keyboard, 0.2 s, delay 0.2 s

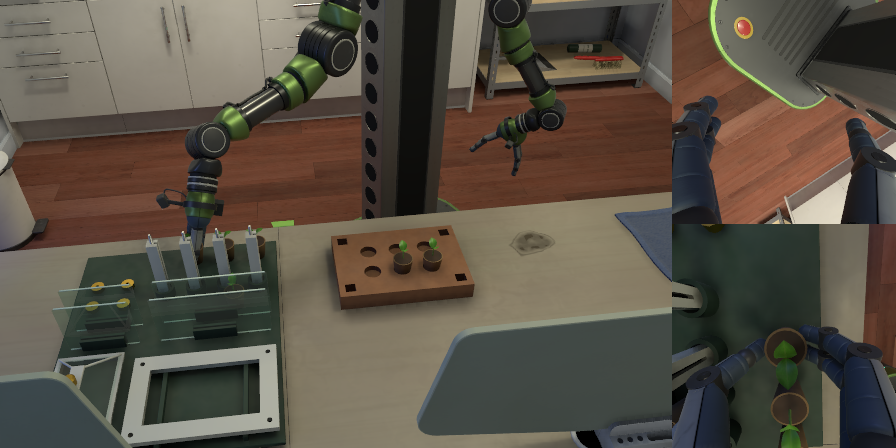R -324 847 972, -26 97 -3, -12 0 99, 30, tips 0 -24 145, 12 23 146, -12 23 146. L 473 1078 1641, -31 94 14, -86 -34 38, 126, tips 0 75 145, 12 -74 147, -12 -74 147. Base. Camera 1640, -2 63 78, 100 3 0

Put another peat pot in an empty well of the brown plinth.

R> r20 x15
